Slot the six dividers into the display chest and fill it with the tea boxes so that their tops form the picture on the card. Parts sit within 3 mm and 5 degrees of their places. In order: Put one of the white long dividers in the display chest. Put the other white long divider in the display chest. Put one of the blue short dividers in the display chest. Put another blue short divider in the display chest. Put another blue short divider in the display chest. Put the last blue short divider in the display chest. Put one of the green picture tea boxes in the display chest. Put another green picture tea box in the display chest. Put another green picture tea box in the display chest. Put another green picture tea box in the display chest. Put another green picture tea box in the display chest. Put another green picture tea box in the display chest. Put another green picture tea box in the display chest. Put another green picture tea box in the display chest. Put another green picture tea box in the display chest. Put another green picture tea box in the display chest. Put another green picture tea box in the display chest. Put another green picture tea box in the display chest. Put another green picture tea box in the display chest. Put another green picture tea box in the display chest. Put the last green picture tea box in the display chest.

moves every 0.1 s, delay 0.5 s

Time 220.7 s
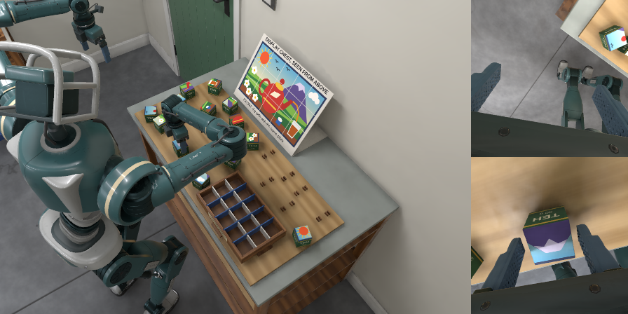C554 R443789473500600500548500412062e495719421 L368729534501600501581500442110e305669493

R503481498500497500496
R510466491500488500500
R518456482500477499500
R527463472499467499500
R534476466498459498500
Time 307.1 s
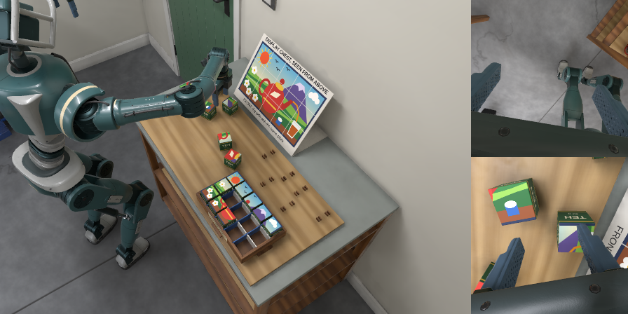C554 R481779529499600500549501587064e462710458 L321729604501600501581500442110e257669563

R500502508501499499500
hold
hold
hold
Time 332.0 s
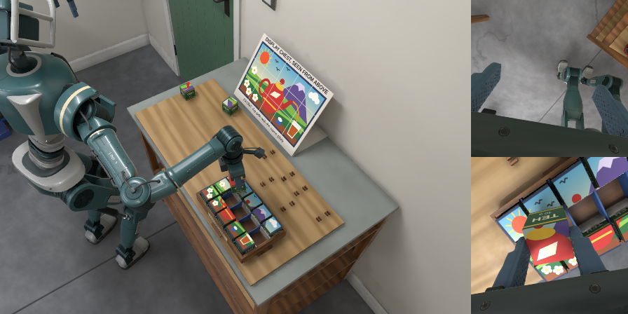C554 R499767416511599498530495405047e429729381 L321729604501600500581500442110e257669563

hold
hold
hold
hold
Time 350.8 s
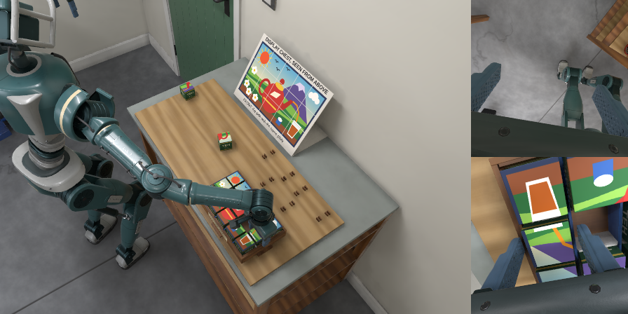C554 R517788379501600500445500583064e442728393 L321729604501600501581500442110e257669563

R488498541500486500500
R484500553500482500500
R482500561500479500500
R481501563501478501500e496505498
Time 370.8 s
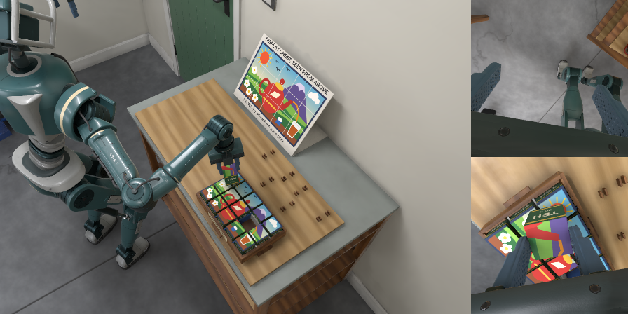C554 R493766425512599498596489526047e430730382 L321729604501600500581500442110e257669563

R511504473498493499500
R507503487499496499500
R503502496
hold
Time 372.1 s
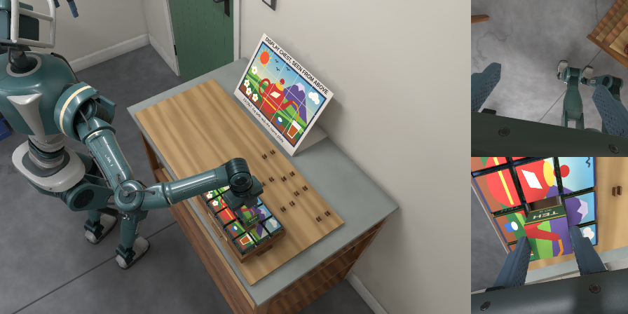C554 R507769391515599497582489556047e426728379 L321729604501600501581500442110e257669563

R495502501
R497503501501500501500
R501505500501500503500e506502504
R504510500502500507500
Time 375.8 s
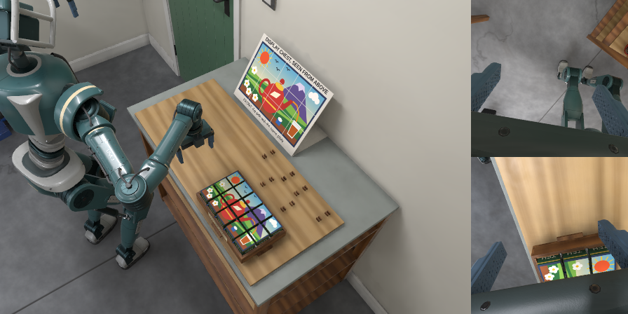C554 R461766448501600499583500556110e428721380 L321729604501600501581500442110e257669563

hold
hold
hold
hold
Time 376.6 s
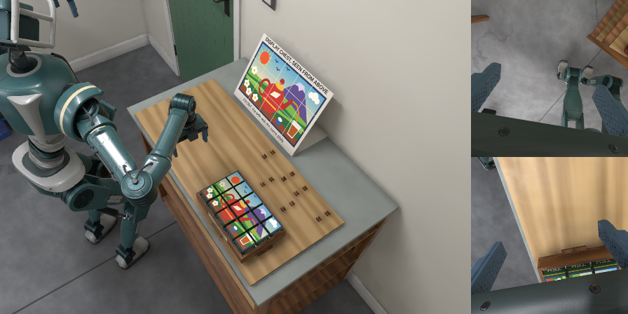C554 R457766453500600500583500556110e432721382 L321729604501600501581500442110e257669563

hold
hold
hold
hold
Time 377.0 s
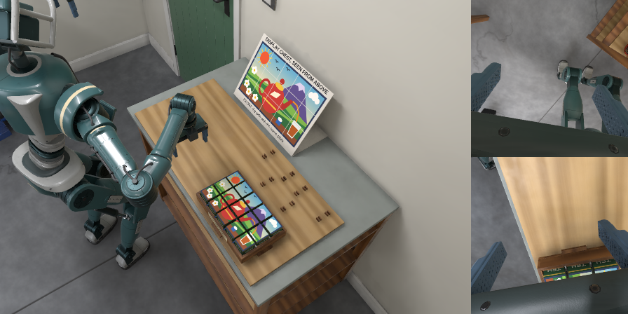C554 R457766453500600500583500556110e432721382 L321729604501600501581500442110e257669563

done
